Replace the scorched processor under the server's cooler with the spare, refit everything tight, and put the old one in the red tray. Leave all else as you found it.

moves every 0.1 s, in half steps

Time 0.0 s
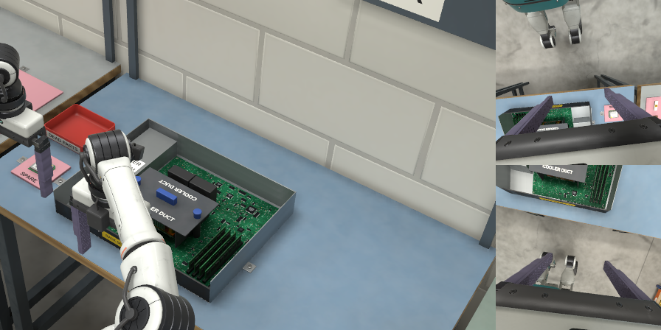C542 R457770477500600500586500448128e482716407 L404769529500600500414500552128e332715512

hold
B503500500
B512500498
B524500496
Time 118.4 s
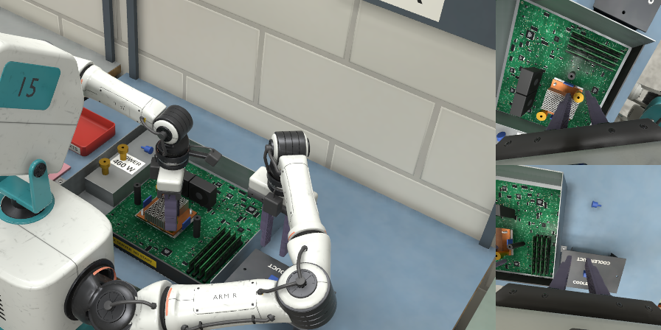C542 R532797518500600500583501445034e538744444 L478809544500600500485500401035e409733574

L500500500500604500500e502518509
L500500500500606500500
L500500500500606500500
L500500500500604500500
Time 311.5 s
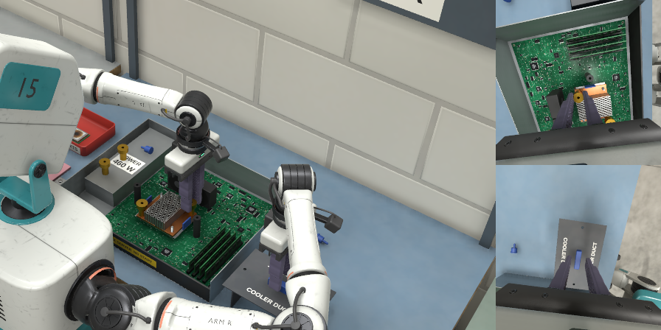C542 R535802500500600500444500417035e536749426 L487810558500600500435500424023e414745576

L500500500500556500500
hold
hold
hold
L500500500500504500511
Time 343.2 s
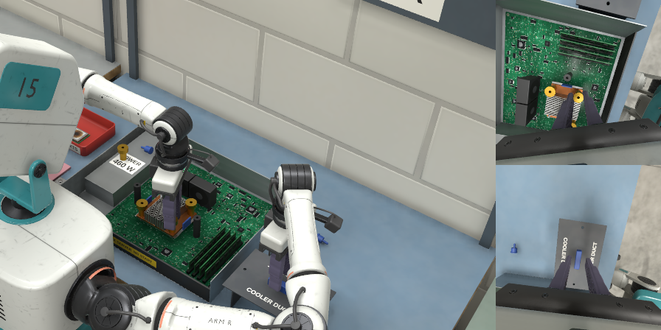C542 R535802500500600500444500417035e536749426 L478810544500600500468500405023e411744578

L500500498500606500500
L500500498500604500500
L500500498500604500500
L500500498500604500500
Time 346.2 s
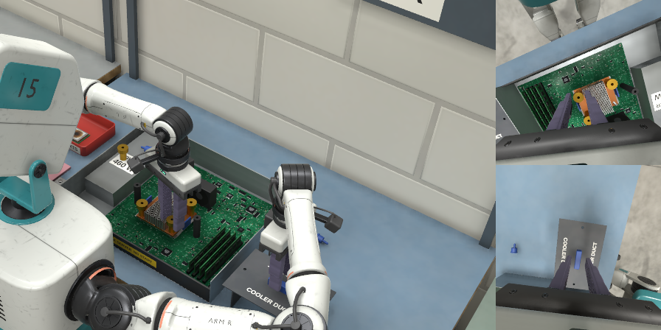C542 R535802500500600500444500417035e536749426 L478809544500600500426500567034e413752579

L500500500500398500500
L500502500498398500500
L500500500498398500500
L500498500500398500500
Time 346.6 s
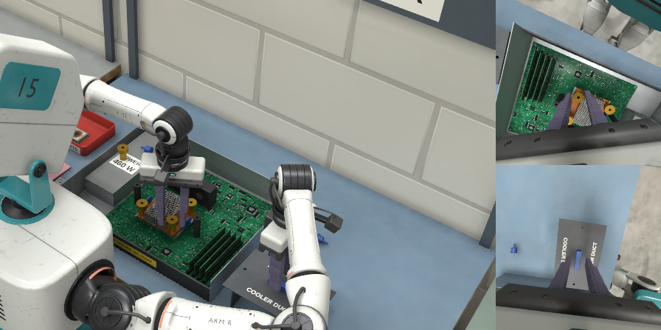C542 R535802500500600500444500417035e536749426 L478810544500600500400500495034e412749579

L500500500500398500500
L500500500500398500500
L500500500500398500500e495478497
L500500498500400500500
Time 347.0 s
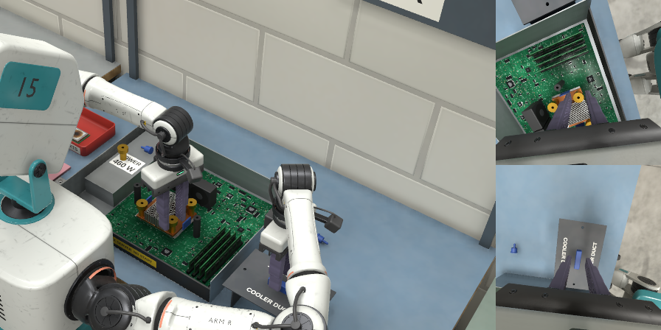C542 R535802500500600500444500417035e536749426 L478810544500600500433500426034e411746579

L500500500500400500500
L500500500500398498500
L500500500500398498500
L500500500500398500500
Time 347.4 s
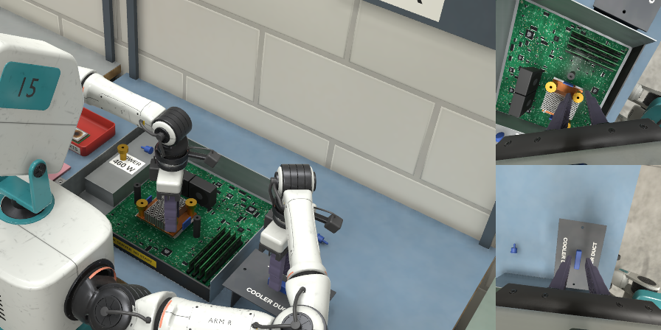C542 R535802500500600500444500417035e536749426 L478810543500600500505500400034e410742578

L500500500500398500500
L500500500500398500500
L500500500500398500500
L500498500500398500500
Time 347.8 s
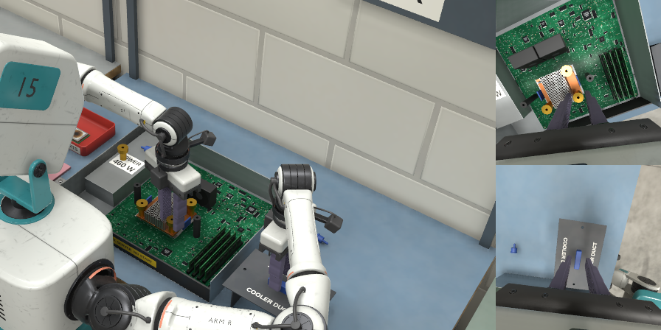C542 R535802500500600500444500417035e536749426 L478810543500600500574500433034e410738576

L500500500500398500500e495472486
L500500500500398500500
L500500500500398500500
L500500500500398500500
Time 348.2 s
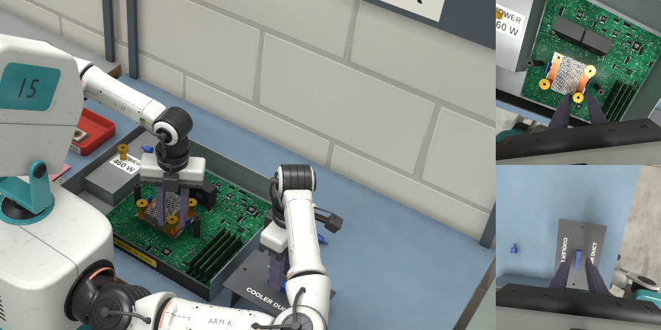C542 R535802500500600500444500417035e536749426 L478810544500600500600500505034e409732573

L500500500500400500500
L500500500500406500500
L500500500500442500500
L500500500500480500500
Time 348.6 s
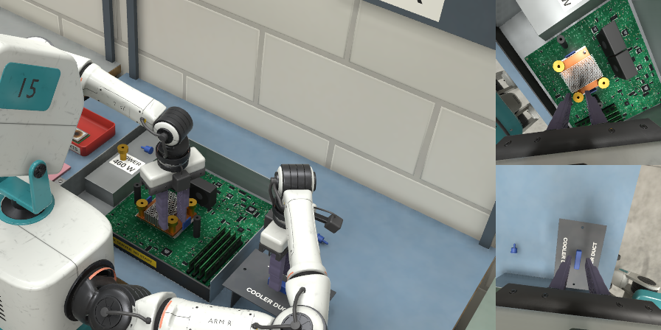C542 R535802500500600500444500417035e536749426 L478810543500600500582500557034e409728570

hold
hold
L500498500500502500466
hold
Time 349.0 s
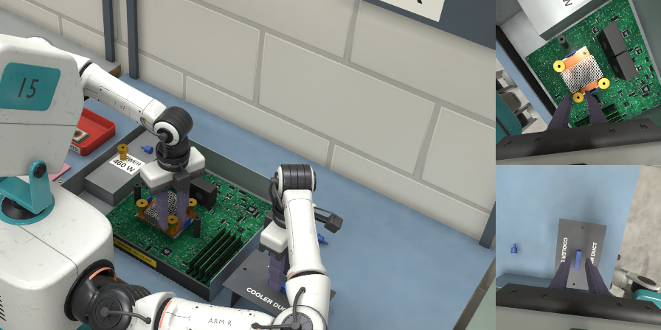C542 R535802500500600500444500417035e536749426 L478809543500600500582500557034e409728570

L500500500
hold
hold
hold
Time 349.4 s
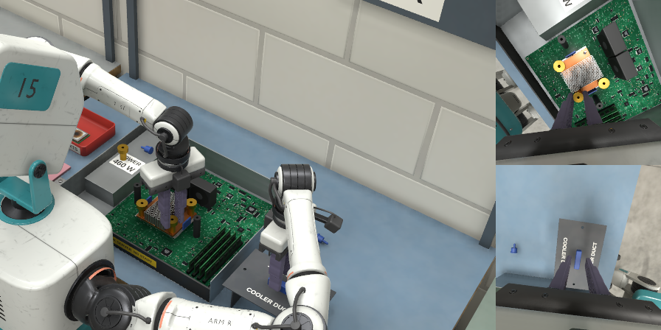C542 R535802500500600500444500417035e536749426 L478809543500600500582500557023e409728570

L500500500500506500500
L500500500500544500500
L500500500500584500500
L500502500500598500500
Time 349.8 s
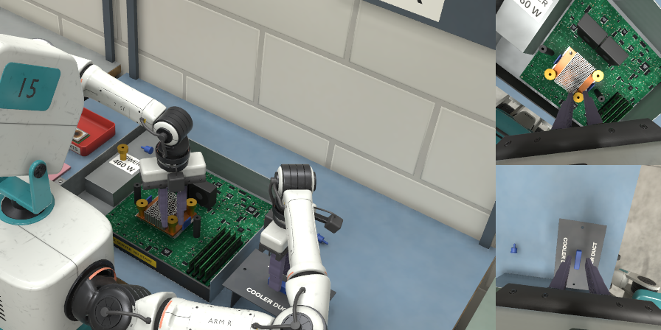C542 R535802500500600500444500417035e536749426 L478809543500600500598500517023e409730572

L500502500500600500500
L500502500500602500500
L500502500500602500500
L500502500500602500500
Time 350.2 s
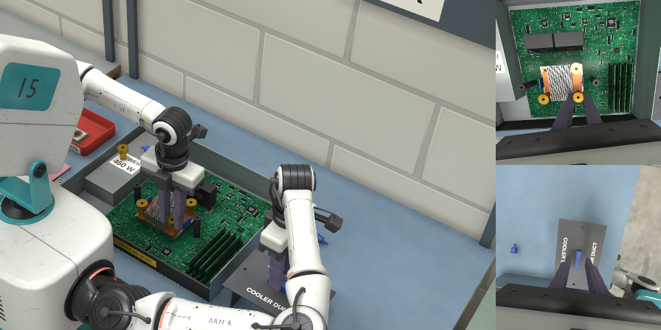C542 R535802500500600500444500417035e536749426 L478810543500600500582500443023e410736575

L500502500500602500500
L500502500500602500500
L500502500500602500500
L500502500500602500500
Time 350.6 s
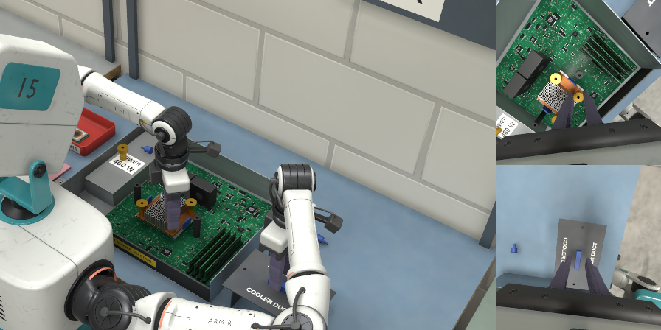C542 R535802500500600500444500417035e535749426 L477810543500600500518500402023e410741577

L500502500500604500500
L500502500500604500500
L500502498500602500500e504510501
L500502498500602500500
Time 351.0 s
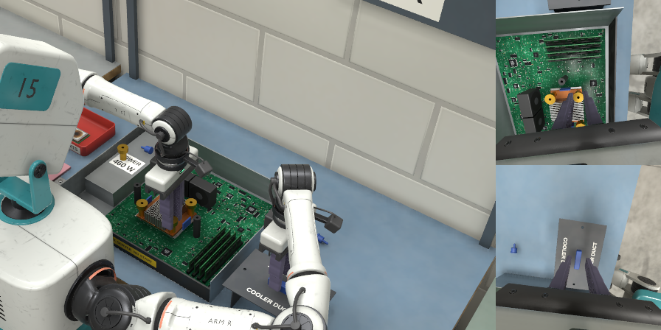C542 R535802500500600500444500417035e536749426 L478810544500600500443500418023e411745579

L500502498500602500500
L500502498500602500500
L500502498500602500500
L500502498500602500500
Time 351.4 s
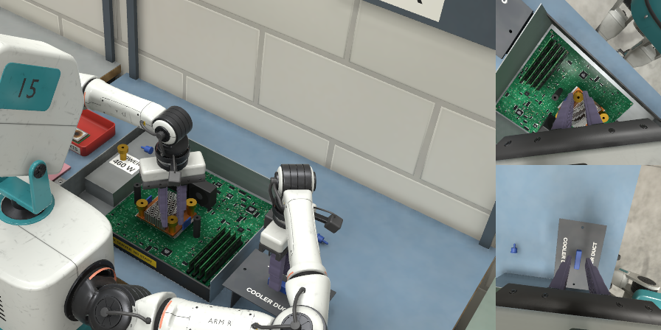C542 R535802500500600500444500417035e536749426 L478810544500600499402500483023e411748579

L500502498500602500500
L500502498500604500500
L500502498500604500500
L500502498500602500500
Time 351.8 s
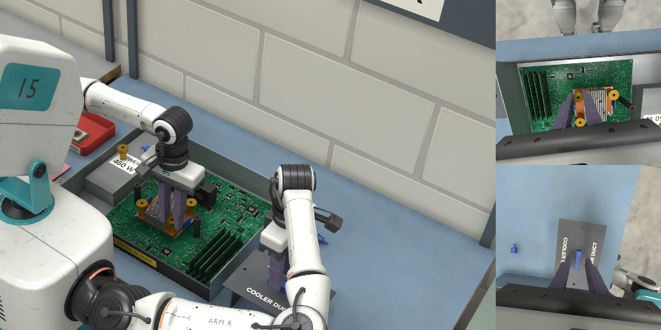C542 R535802500500600500444500417035e536749426 L478810544500600500418500557023e412751580

L500502498500598500500
L500502498500576500500
L500502500500550500500
L500502500500538500500
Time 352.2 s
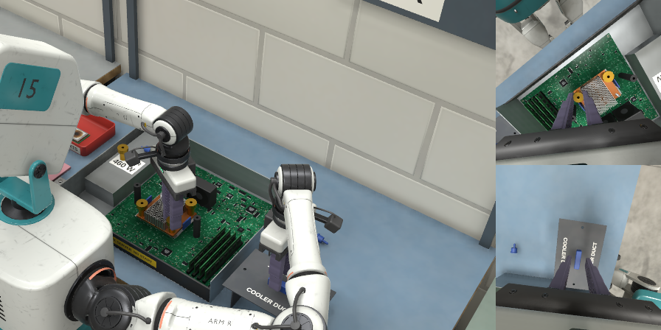C542 R535802500500600500444500417035e536749426 L478810544500600500455500589023e413753580

L500502500500536500500
L500500500500500500500
hold
hold
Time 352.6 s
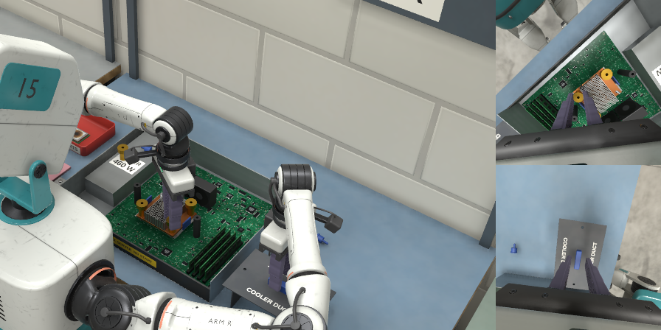C542 R535802500500600500444500417035e536749426 L478810544500600500459500591023e413754580

hold
hold
L500500500500504500500
L500500500500536500500
L500500500500574500500
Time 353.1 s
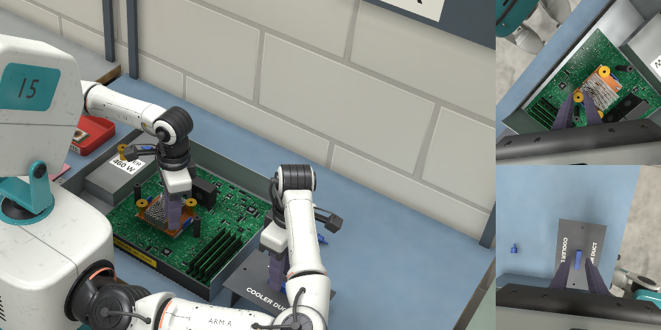C542 R535802500500600500444500417035e536749426 L478810544500600500476500597023e413754580

L500500500500592500500
L500500500500588500500
L500500500500556500500
hold
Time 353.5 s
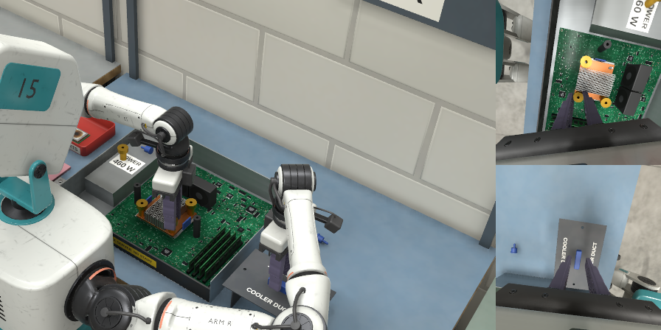C542 R535802500500600500444500417035e536749426 L478810543500600500524500597023e413755580

hold
hold
L500500502500504500511
hold
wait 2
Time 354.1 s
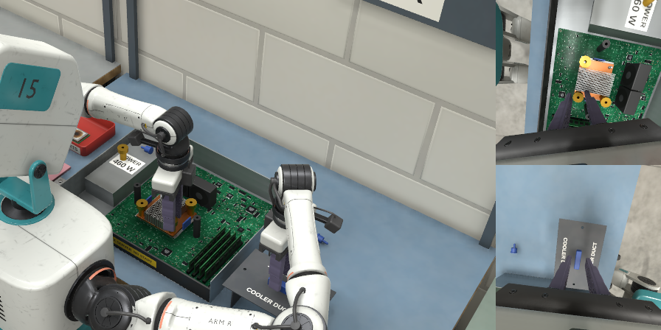C542 R535802500500600500444500417035e536749426 L478810544500600500526500597034e413756580

hold
hold
hold
hold
L500486500500456500500
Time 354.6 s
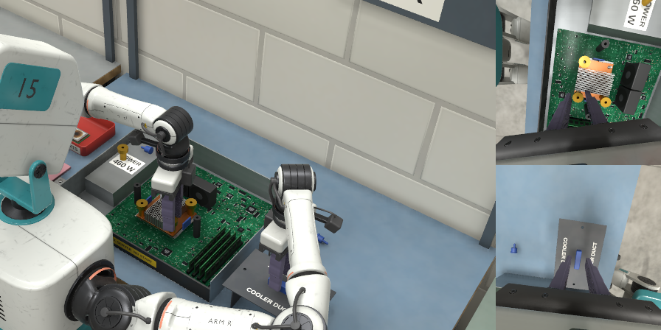C542 R535802500500600500444500417035e536749426 L478809544500600500522500598034e413756580

L500470500500412500500
L496460507500398500500
L490462516500396500500
L480476528500396500500
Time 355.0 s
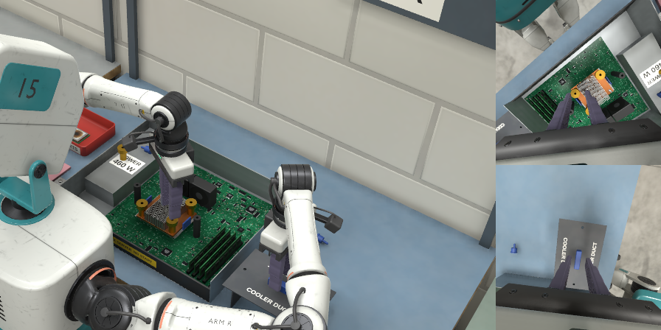C542 R535802500500600500444500417035e536749426 L476801546500600500446500584034e411750580

L474490537500396500500
L473496541500396500500
L473498543500396500500e460486521
L473500543500396500500e460486519
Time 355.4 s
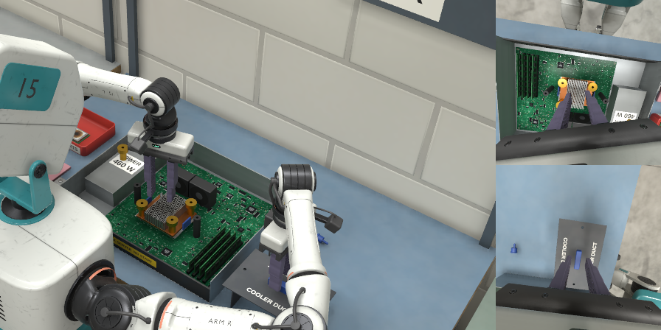C542 R535802500500600500444500417035e536749426 L470800556500600500402500520034e403747584

L473500541500398500500e461488517
L473500543500398500500e461488515
L473500543500396500500e459488514
L473502541500396500500e462490513
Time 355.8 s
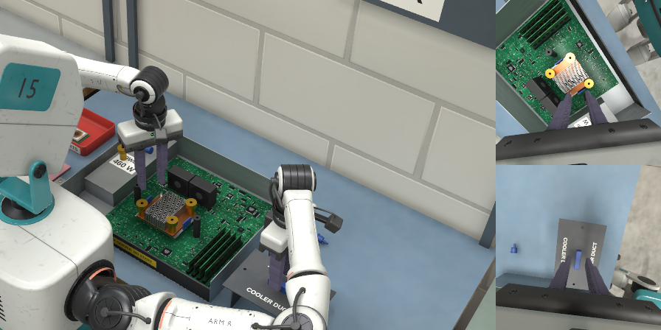C542 R535802500500600500444500417035e535749426 L464801565500600500417500444034e394744588

L473500541500396500500e462490511
L473500543500398500500e463488509
L473500543500398500500
L473500541500396500500
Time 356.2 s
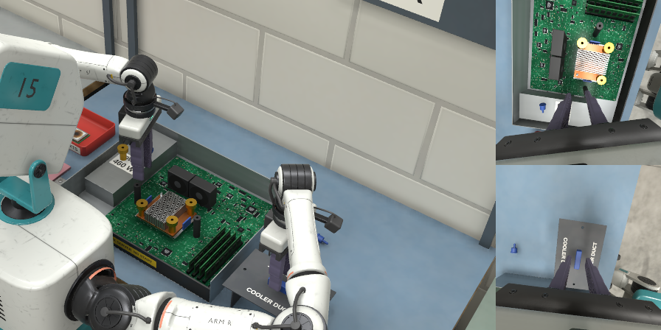C542 R535802500500600500444500417035e536749426 L458801574500600500482500402034e386742590

L473500541500396500500
L473500543500398500500
L473498543500398500500
L473500541500396500500e467486500
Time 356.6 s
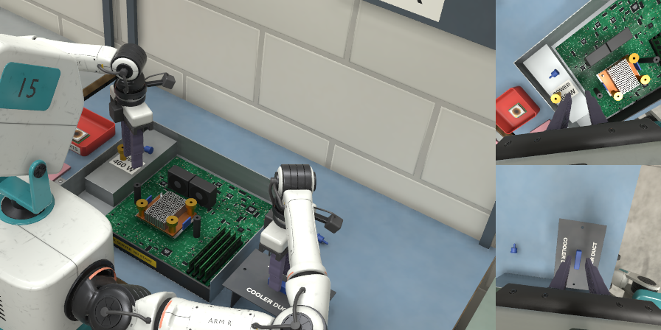C542 R535802500500600500444500417035e536749426 L452801584500600500558500419034e378741591

L473500541500396500500e468484498
L473500543500398500500
L473500541500398500500
L477500533500396500500
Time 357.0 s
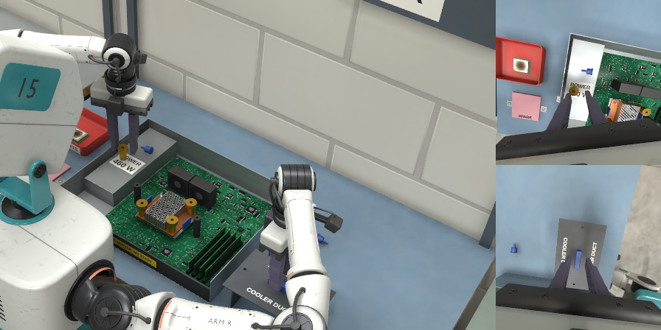C542 R535802500500600500444500417035e536749426 L446801593500600500599499485034e371738591

L483500525500404500500
L493500513500442502500
L499500504500480502500
hold
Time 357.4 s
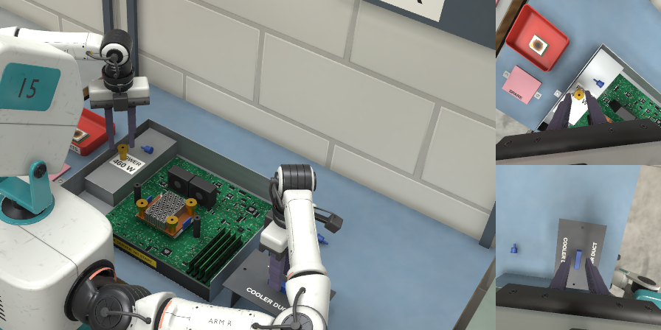C542 R535802500500600500444500417035e536749426 L444801595500600499598500521034e369737591

hold
L500508500
L502514500
L502518500
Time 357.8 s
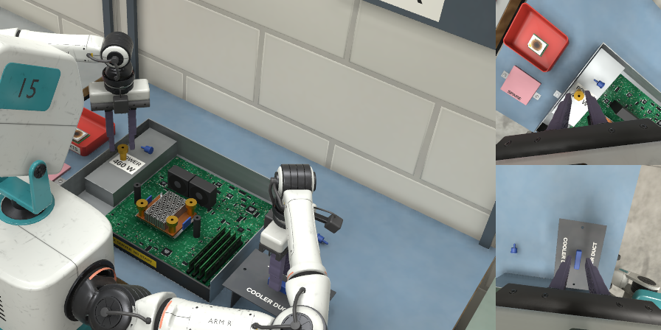C542 R535802500500600500444500417035e536749426 L445803595500600499598500521034e370738591

L502516500
L500510500
hold
L500500500
hold
L500500500500500500466
hold
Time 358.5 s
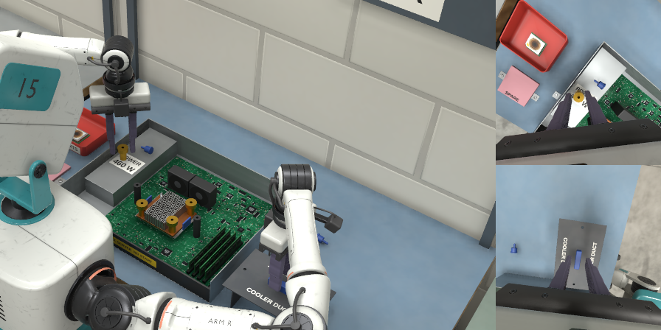C542 R535802500500600500444500417035e536749426 L445805595500600500598500521034e370739592

hold
hold
hold
hold
hold
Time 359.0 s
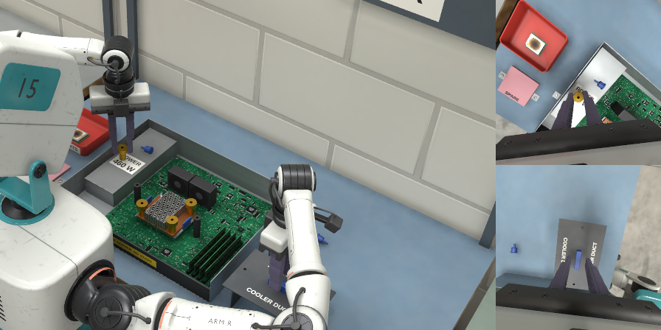C542 R535802500500600500444500417035e536749426 L445805595500600500598500521023e370739592

hold
L500488500500490500500
L500478500500478500500
L502474500500474500500
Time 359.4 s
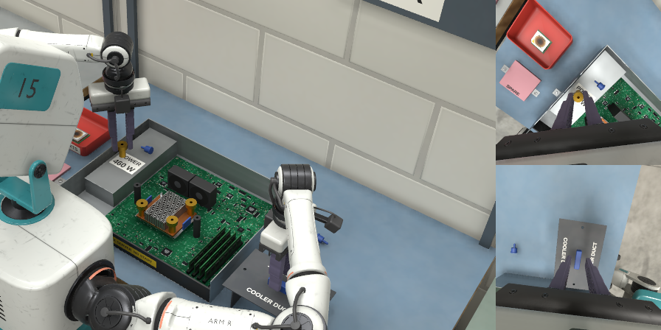C542 R535802500500600500444500417035e536749426 L445801595500600500595500531023e370737591

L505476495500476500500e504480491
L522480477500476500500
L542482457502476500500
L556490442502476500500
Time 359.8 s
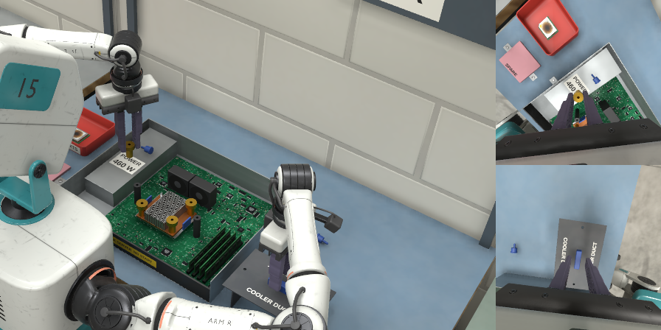C542 R535802500500600500444500417035e535749427 L451797589500600500587500549023e375733589

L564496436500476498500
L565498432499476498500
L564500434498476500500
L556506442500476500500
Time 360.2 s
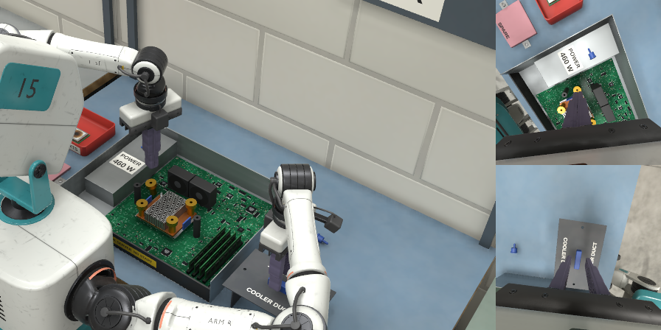C542 R535802500500600500444500417035e536749427 L465797574500600500577500564000e389730583

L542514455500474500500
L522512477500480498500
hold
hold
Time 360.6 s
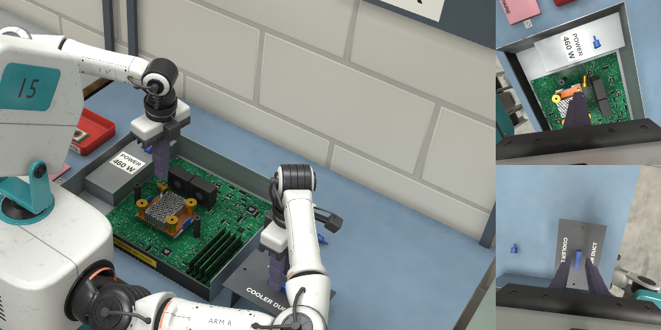C542 R535802500500600500444500417035e536749427 L470799569500600500569499573000e395729580

L492502523500490500528
L485506544500482500500
L482516553498480500500
L483522549498480500500
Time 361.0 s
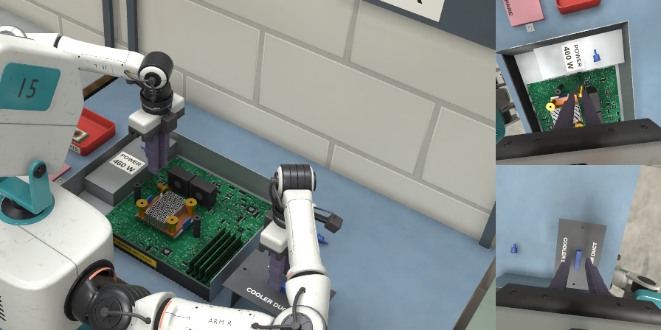C542 R535802500500600500444500417035e536749426 L466802578500600500559500581028e392731583

L491520529500488500500
L498514508
hold
L500502500
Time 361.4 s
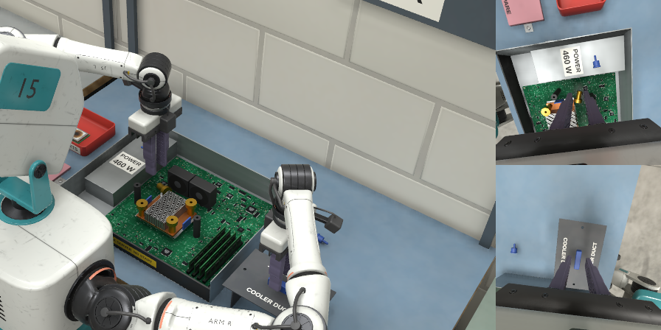C542 R535802500500600500444500417035e535749426 L466804581500600500556500583028e390732584

hold
hold
L500514500
L502530499500498502500
L502540499
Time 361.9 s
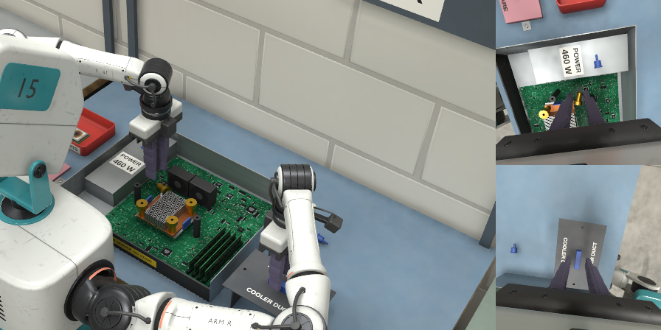C542 R535802500500600500444500417035e536749426 L466809581499600500556501583028e391734585

L504542499
L502540499
L503536497
L502528499
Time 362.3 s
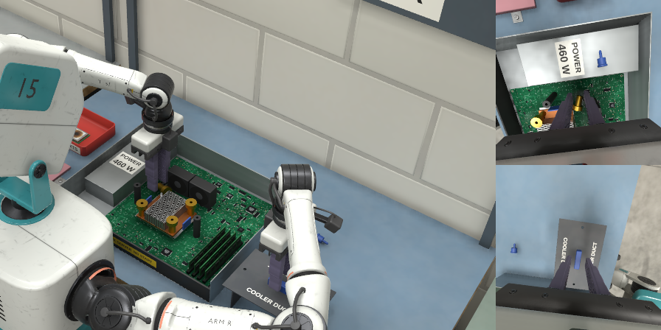C542 R535802500500600500444500417035e536749426 L467817580499600500556501583028e393737586

L502518499
hold
hold
L500500500
hold
L500500500500500500472
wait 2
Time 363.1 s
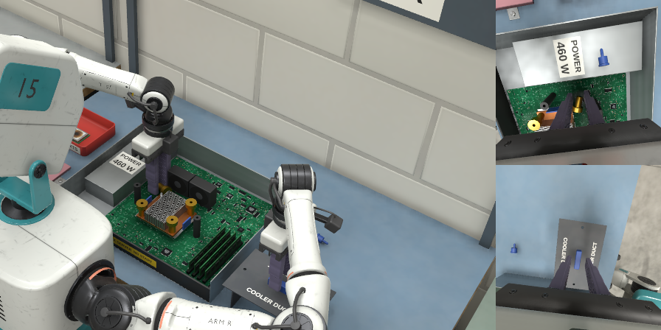C542 R535802500500600500444500417035e536749426 L467819580500600500555501583028e393738586

hold
hold
hold
hold
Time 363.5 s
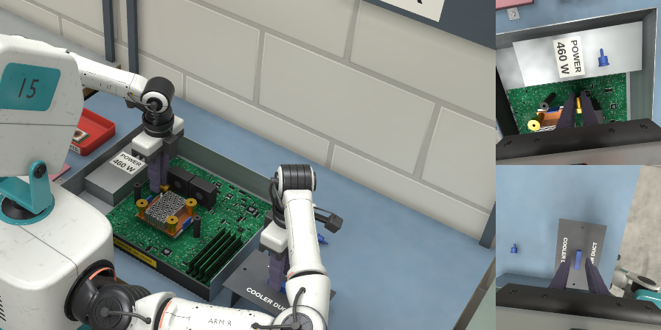C542 R535802500500600500444500417035e536749426 L467819580499600500555501583014e393738586

hold
L500488500
L498474501
L498462501
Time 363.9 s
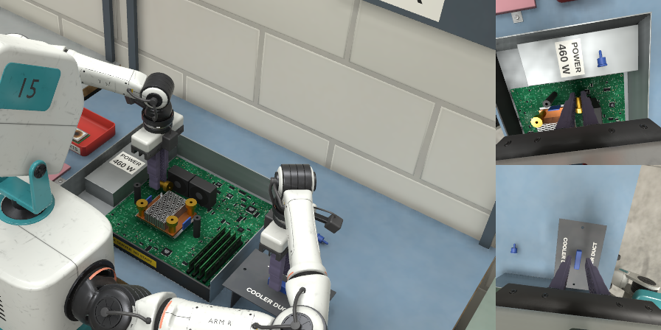C542 R535802500500600500444500417035e536749426 L467815580499600500556501583014e393737586

L495454503
L481450510
L465454516
L449472520
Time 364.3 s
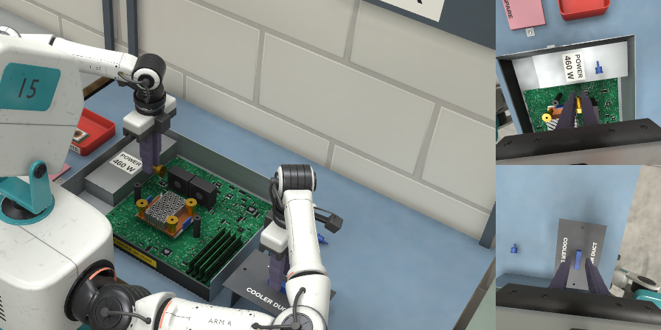C542 R535802500500600500444500417035e536749426 L461805583500600500555500583014e388733586

L438490525
L433500528
L435502527
L449508522
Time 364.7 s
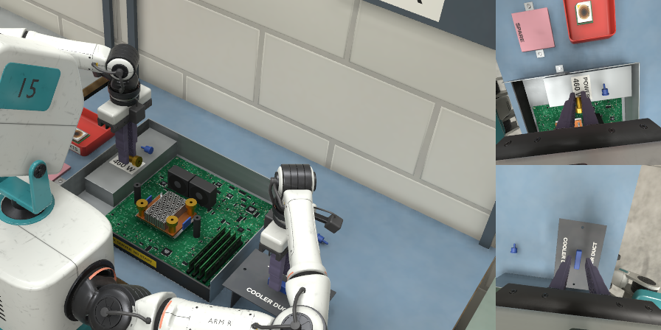C542 R535802500500600500444500417035e536749426 L447805589500600500555500583014e373733589

L465516516
L482520508
L493520502
L498516501
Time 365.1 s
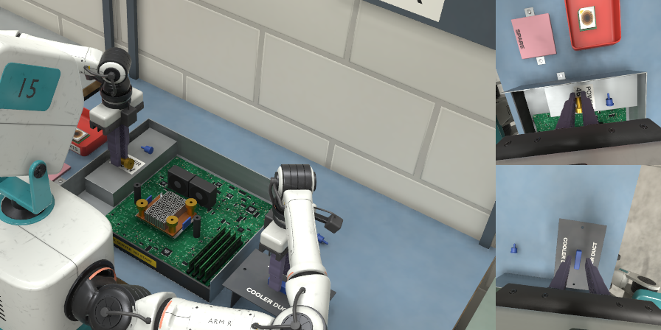C542 R535802500500600500444500417035e535749426 L443809590499600500556501583014e369735590

L500510500
L500506500
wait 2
L500500500500500500522
hold
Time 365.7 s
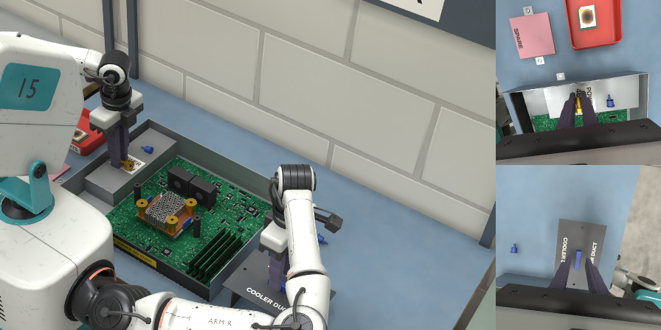C542 R535802500500600500444500417035e536749426 L443810590500600500556500583014e369736590

hold
hold
hold
hold
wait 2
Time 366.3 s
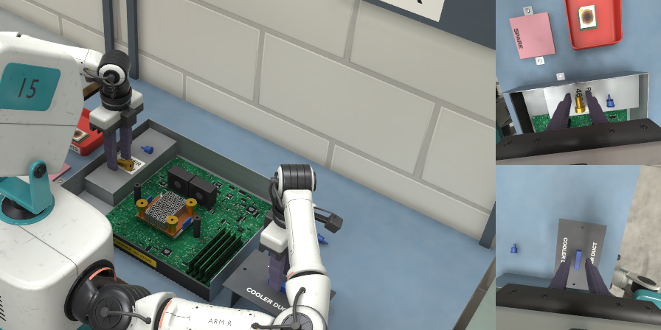C542 R535802500500600500444500417035e536749426 L443810590500600500555500583036e369736590

L502498499510500511500
L505494495517500523500
L510492494519500530500e584468472
L507492496521500532500
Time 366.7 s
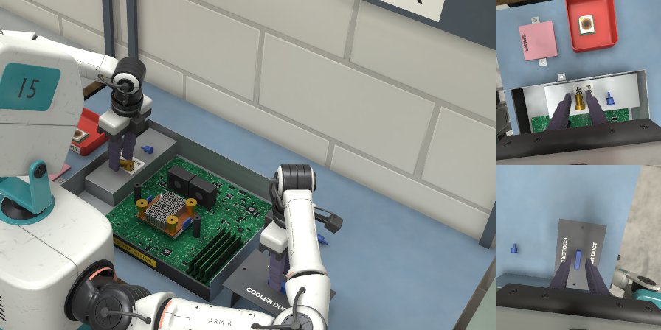C542 R535802500500600500444500417035e536749426 L444809590485598510556500583036e380731587

L505494495521500532500
L507496496521500530500
L507498496521500530500
L507500496521500532500
